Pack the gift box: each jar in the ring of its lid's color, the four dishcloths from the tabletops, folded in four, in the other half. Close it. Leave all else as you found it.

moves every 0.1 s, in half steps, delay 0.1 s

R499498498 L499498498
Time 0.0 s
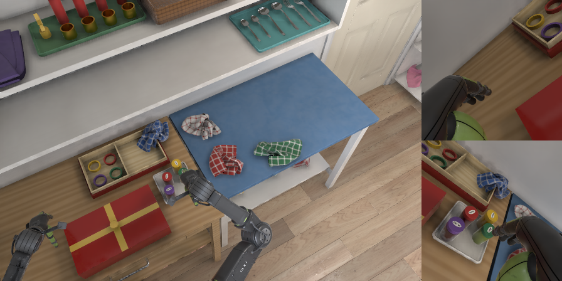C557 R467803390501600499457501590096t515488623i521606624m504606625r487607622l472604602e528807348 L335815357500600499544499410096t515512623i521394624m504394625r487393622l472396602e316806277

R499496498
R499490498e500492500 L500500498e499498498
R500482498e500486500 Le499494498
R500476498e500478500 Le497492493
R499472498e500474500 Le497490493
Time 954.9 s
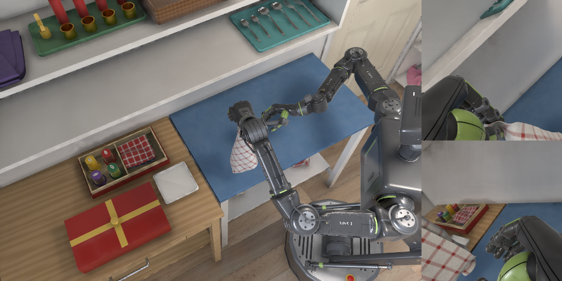C557 R547797460436547439431500572036t515522624i521572625m504572626r488572622l472575609e646773527 L518751435493595531522532408000t515463626i523451625m504452626r488453622l472451609e556749340

R504496491498488501500 L510498494498520500500
R504498491500490502500 L510498494498522500500
R502498492500490502500 L512498494496522499500
R502498490500490502500 L512498494496522501500
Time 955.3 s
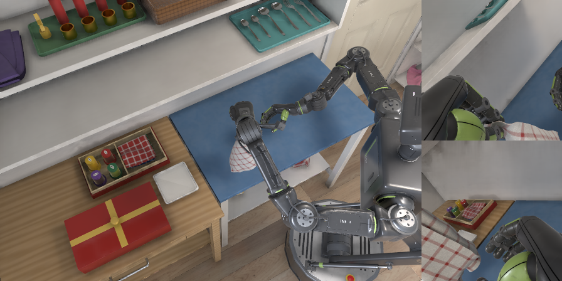C557 R548796458441545433425500566036t515522624i521572625m504572626r488572622l472575609e649773527 L520751435498595530505530405000t515463626i523451625m504452626r488453622l472451609e556750344

R502496492500490502500 L510496494498520501500
R502496492500492500500 L508498494498516500500
R501498494500494500500 L506498493498512500500
R501498494
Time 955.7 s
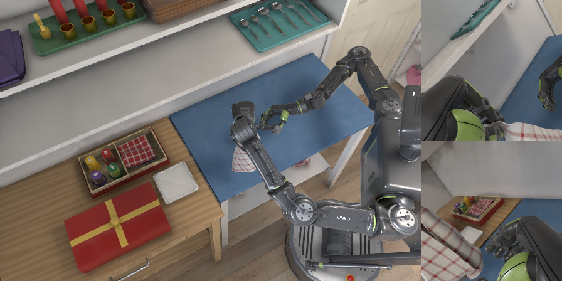C557 R548796457446544428420500560036t515522624i521572625m504572626r488572622l472575609e650772527 L522752434503596528491528404000t515463626i523451625m504452626r488453622l472451609e556749348

hold
hold
hold
hold
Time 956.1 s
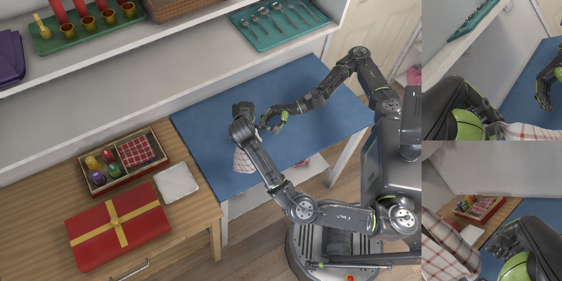C557 R548796456447544428419500559036t515522624i521572625m504572626r488572622l472575609e650772527 L522751434503596527488527405000t515463626i523451625m504452626r488453622l472451609e556749349

L503498497
hold
hold
hold
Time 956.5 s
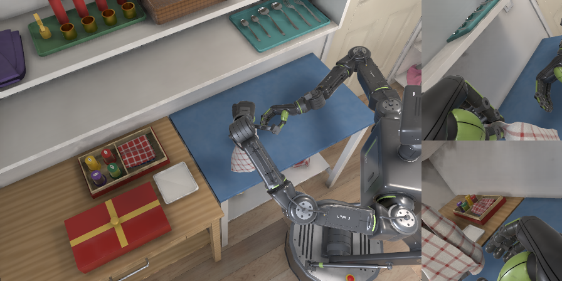C557 R548796456447544428419500559036t515522624i521572625m504572626r488572622l472575609e650772527 L522751434503596527488527405000t515463626i523451625m504452626r488453622l472451609e556749349

hold
hold
hold
hold
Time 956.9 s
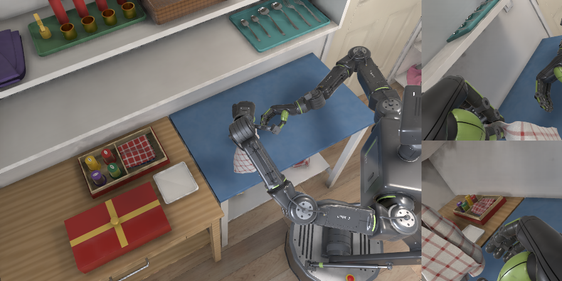C557 R548796456447544428419500559036t515522624i521572625m504572626r488572622l472575609e650772527 L522751434503596527488527405000t515463626i523451625m504452626r488453622l472451609e556749349

hold
hold
hold
hold
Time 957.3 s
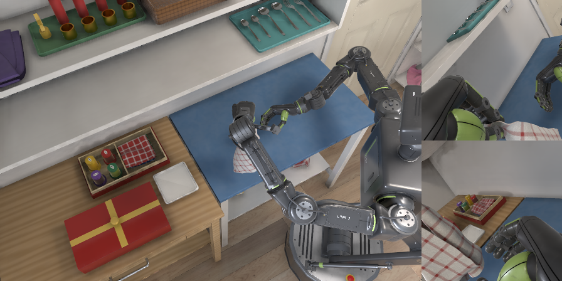C557 R548796456447544428419500559036t515522624i521572625m504572626r488572622l472575609e650772527 L522751434503596527488527405000t515463626i523451625m504452626r488453622l472451609e556749349

hold
hold
hold
hold
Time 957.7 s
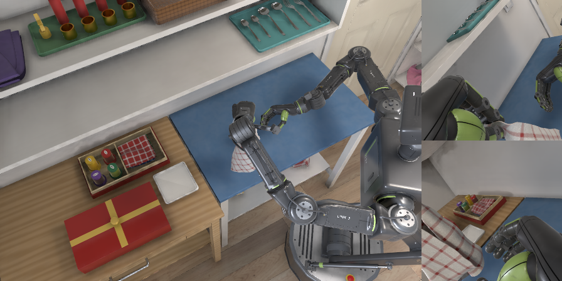C557 R548796456447544428419500559036t515522624i521572625m504572626r488572622l472575609e650772527 L522751434503596527488527405000t515463626i523451625m504452626r488453622l472451609e556749349

hold
hold
hold
hold
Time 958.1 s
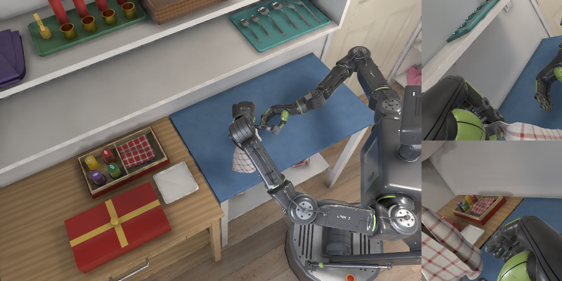C557 R548796456447544428419500559036t515522624i521572625m504572626r488572622l472575609e650772527 L522751434503596527488527405000t515463626i523451625m504452626r488453622l472451609e556749349

hold
hold
hold
hold
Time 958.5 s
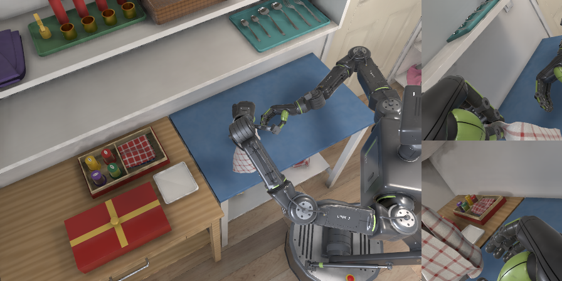C557 R548796456447544428419500559036t515522624i521572625m504572626r488572622l472575609e650772527 L522751434503596527488527405000t515463626i523451625m504452626r488453622l472451609e556749349

hold
hold
hold
hold
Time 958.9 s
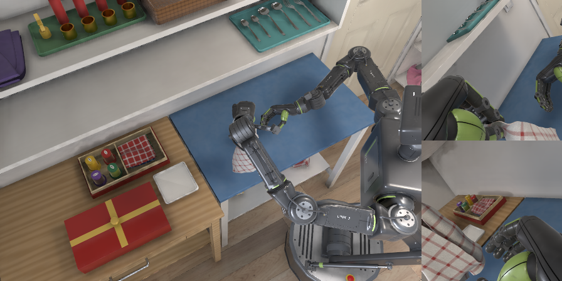C557 R548796456447544428419500559036t515522624i521572625m504572626r488572622l472575609e650772527 L522751434503596527488527405000t515463626i523451625m504452626r488453622l472451609e556749349

hold
hold
hold
hold
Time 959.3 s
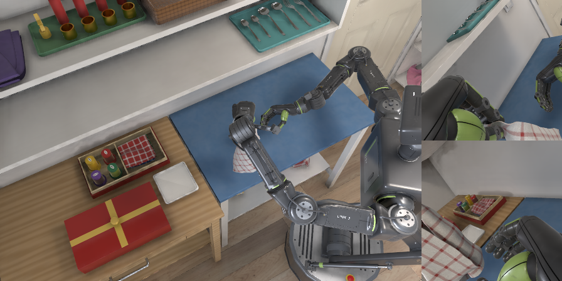C557 R548796456447544428419500559036t515522624i521572625m504572626r488572622l472575609e650772527 L522751434503596527488527405000t515463626i523451625m504452626r488453622l472451609e556749349

hold
hold
hold
hold
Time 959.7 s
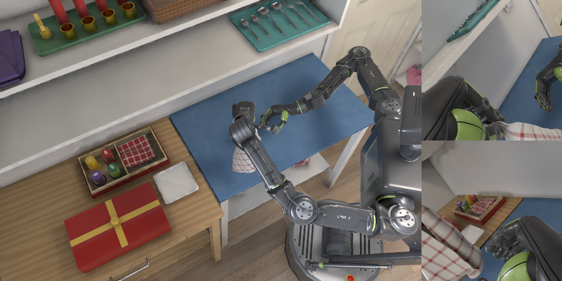C557 R548796456447544428419500559036t515522624i521572625m504572626r488572622l472575609e650772527 L522751434503596527488527405000t515463626i523451625m504452626r488453622l472451609e556749349

hold
R494500488t500503500i500498500m500497499r500497500l500498500e484498498
R488502481t500505500i500496500m500495499r500495500l500495500e474500498
R483502477m500496500r500496500
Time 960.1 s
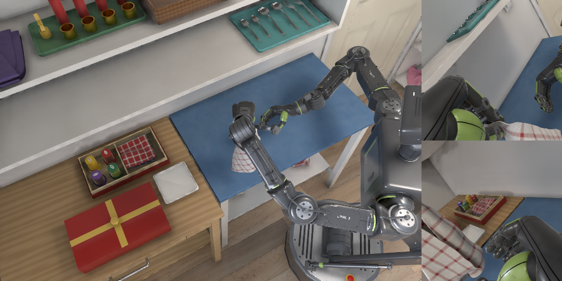C557 R547796455447544427419500559033t515523624i521571625m504571625r488571622l472574609e649772527 L522751434503596527488527405000t515463626i523451625m504452626r488453622l472451609e556749349

R483504477i500499500m500499500
R483504476t500507499i500497500m500499500
R483506476t500501500i500499500
R483506476t500505499i500497500m500498500
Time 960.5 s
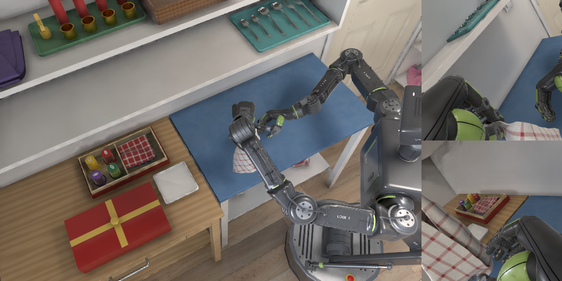C557 R544798451447544428419500559026t515527624i521569625m504568625r488568622l472570609e642774526 L522751434503596527488527405000t515463626i523451625m504452626r488453622l472451609e556749349

R485508476t500497500i500500501m500500501
R485508476i500501500
R487508476t500496501i500501500m500501500
R488508479
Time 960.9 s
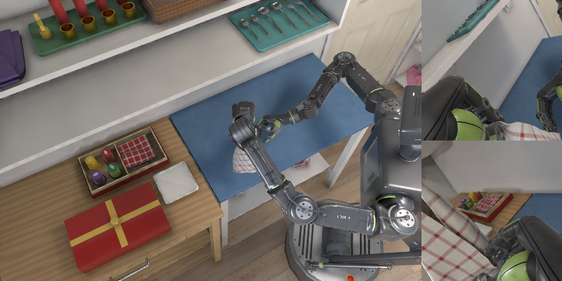C557 R539800446447544428419500559025t515527624i521567626m504567626r488568622l472570609e635776524 L522751434503596527488527405000t515463626i523451625m504452626r488453622l472451609e556749349

R492506482
R496502489
R499500496
hold
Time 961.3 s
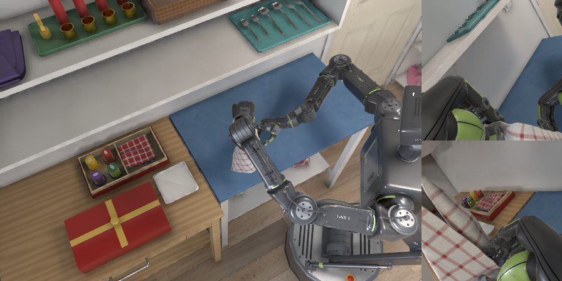C557 R538801443447544428419500559027t515526625i521567625m504568625r488568622l472570609e631778522 L522751434503596527488527405000t515463626i523451625m504452626r488453622l472451609e556749349

hold
hold
hold
hold
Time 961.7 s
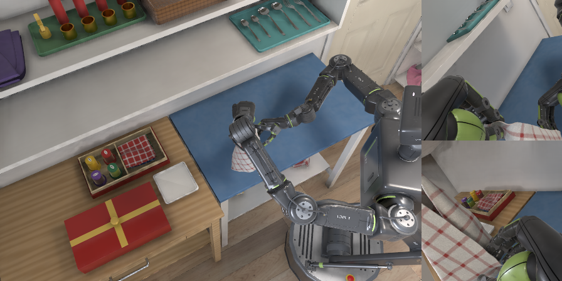C557 R538802443447544428419500559027t515526625i521567625m504568625r488568622l472570609e631778522 L522751434503596527488527405000t515463626i523451625m504452626r488453622l472451609e556749349

hold
hold
hold
hold
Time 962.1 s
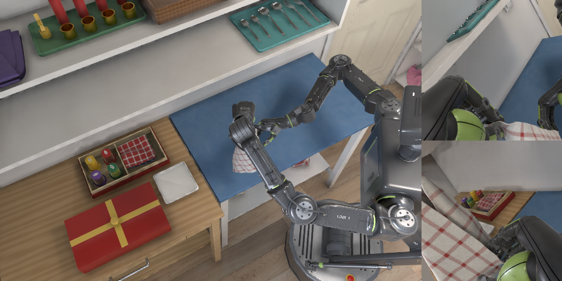C557 R538802443447544428419500559027t515526625i521567625m504568625r488568622l472570609e631778522 L522751434503596527488527405000t515463626i523451625m504452626r488453622l472451609e556749349

hold
hold
hold
hold
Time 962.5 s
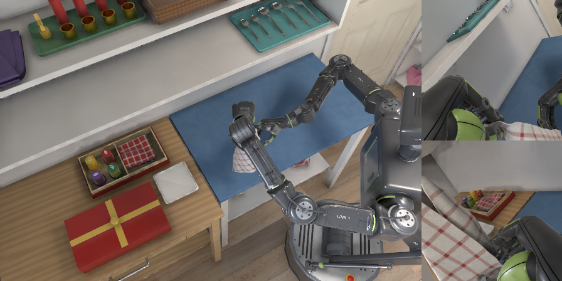C557 R538802443447544428419500559027t515526625i521567625m504568625r488568622l472570609e631778522 L522751434503596527488527405000t515463626i523451625m504452626r488453622l472451609e556749349

hold
hold
hold
hold
hold
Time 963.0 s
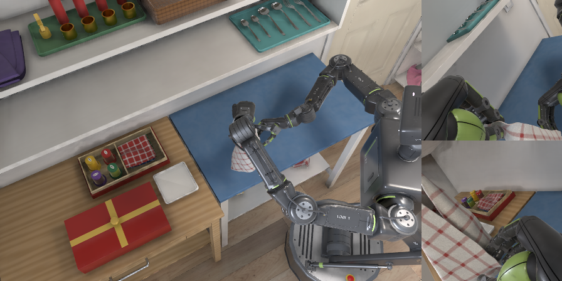C557 R538802443447544428419500559027t515526625i521567625m504568625r488568622l472570609e631778522 L522751434503596527488527405000t515463626i523451625m504452626r488453622l472451609e556749349

hold
hold
hold
hold
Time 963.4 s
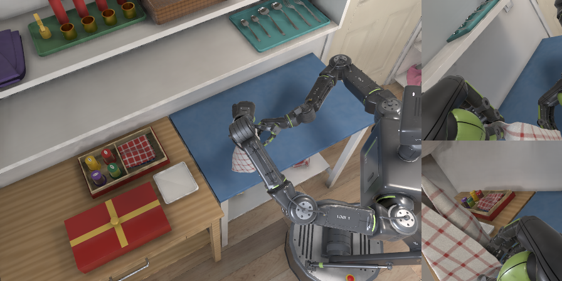C557 R538802443447544428419500559027t515526625i521567625m504568625r488568622l472570609e631778522 L522751434503596527488527405000t515463626i523451625m504452626r488453622l472451609e556749349

hold
hold
Rt500502500i500499500m500499500r500499500l500498500
Rt500506500i500495500m500495500r500495500l500495500
Rl500495500
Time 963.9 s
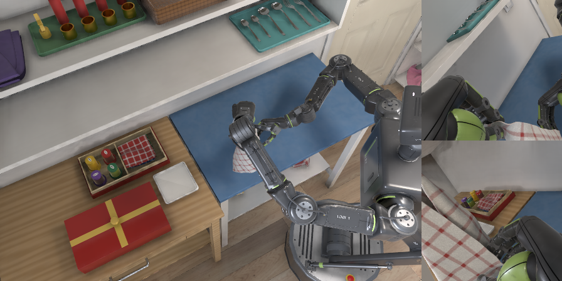C557 R538802443447544428419500559027t515526625i521567625m504568625r488568622l472570609e631778522 L522751434503596527488527405000t515463626i523451625m504452626r488453622l472451609e556749349

Rt500505500i500495500m500495500r500495500l501494500
Rt500505500i500495500m500495500r500495500l501494500
Rt500505500i500495500m500495500r500495500l500494500
Rt500505500i500495500m500495500r500495500l500494500
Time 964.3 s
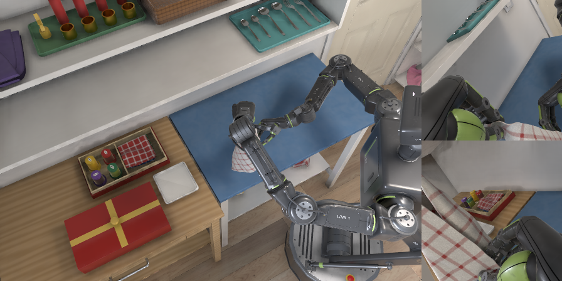C557 R538802443447544428419500559014t515533625i521561625m504561625r488562622l473562609e631778522 L522751434503596527488527405000t515463626i523451625m504452626r488453622l472451609e556749349

Rt500505500i500495500m500495500r500495500l500494500
Rt500505500i500495500m500495500r500495500l500494500
Rt500505500i500494500m500495500r500495500l500494500
Rt500506500i500494500m500495500r500495500l500494500
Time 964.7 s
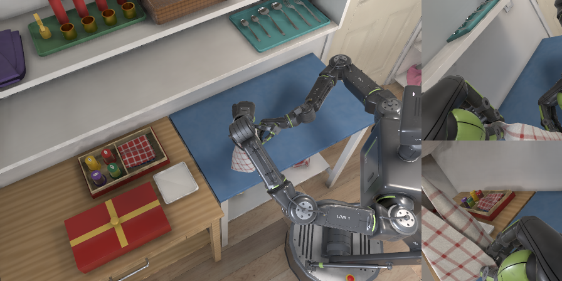C557 R538802443447544428419500559002t515539625i521555626m504555625r488556622l472555610e631778522 L522751434503596527488527405000t515463626i523451625m504452626r488453622l472451609e556749349

Rt500507500i500493499m500494500r500495500
Rt500508499i500493498m500494499r500494500
Rt500507498m500497499
Rt501515496i499490497m500495498
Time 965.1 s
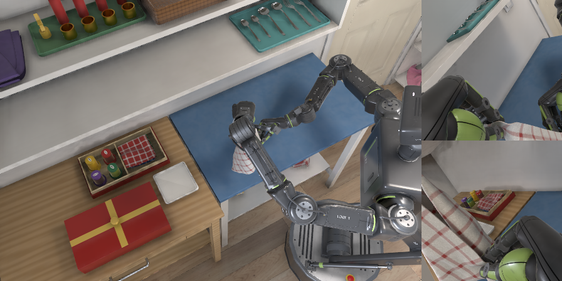C557 R538802443447544428419500559000t515539627i522553626m504551627r488550622l472549610e631778522 L522751434503596527488527405000t515463626i523451625m504452626r488453622l472451609e556749349

Rt502520494i498489496m500494497
hold
Rt502520494m501494497
hold
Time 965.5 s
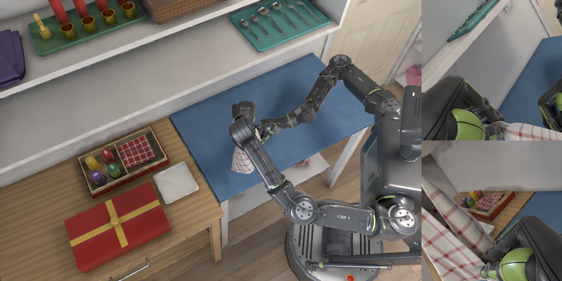C557 R538802443447544428419500559000t513539626i521552626m503550626r488547622l472549610e631778522 L522751434503596527488527405000t515463626i523451625m504452626r488453622l472451609e556749349

hold
hold
hold
hold
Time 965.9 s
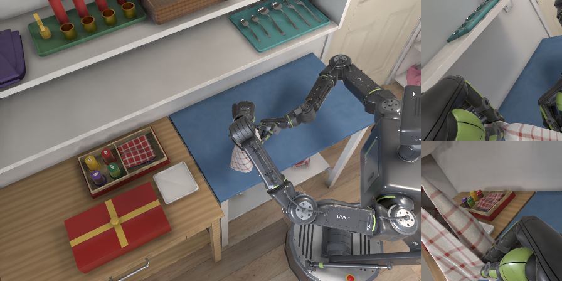C557 R538802443447544428419500559000t513539626i521552626m504550627r488547622l472549610e631778522 L522751434503596527488527405000t515463626i523451625m504452626r488453622l472451609e556749349

hold
hold
hold
hold
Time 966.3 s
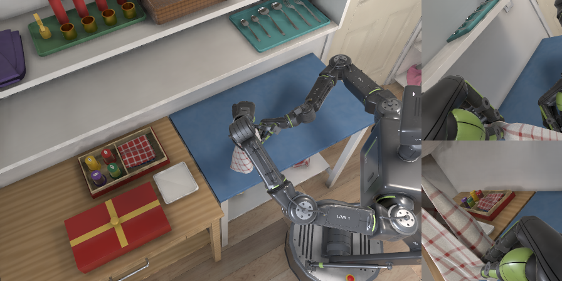C557 R538802443447544428419500559000t513539626i521552626m504550627r488547622l472549610e631778522 L522751434503596527488527405000t515463626i523451625m504452626r488453622l472451609e556749349

hold
hold
hold
hold
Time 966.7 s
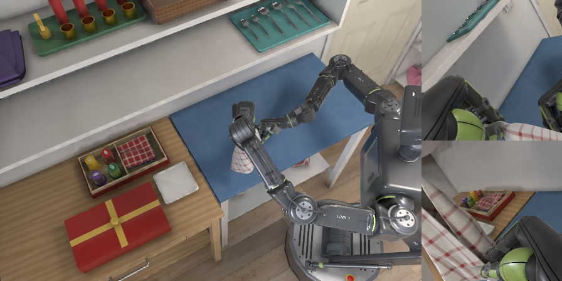C557 R538802443447544428419500559000t513539626i521552626m504550627r488547622l472549610e631778522 L522751434503596527488527405000t515463626i523451625m504452626r488453622l472451609e556749349

hold
hold
hold
hold
R502492500506500499500 L502498492502494500500
